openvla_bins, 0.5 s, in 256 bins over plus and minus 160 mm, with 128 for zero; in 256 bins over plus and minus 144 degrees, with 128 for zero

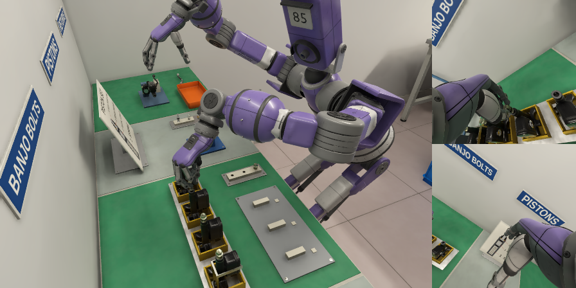R -146 -249 866, 4 80 59, -94 24 -26, 96, tips 15 -12 123, 21 106 124, 4 106 125, -13 107 122. L -67 102 768, 11 88 46, 81 -35 47, 6, tips 14 -37 124, 24 -61 126, 6 -55 125, -10 -43 55. Base. Camera 1491, -4 -80 -59

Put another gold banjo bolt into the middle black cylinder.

128 128 128 128 128 128 255 128 128 128 128 128 128 128 128 128 128 128 128 128 131 130 127 128 128 0 128 128 128 128 129 127 128 128 128 128 128 128 128 128 128
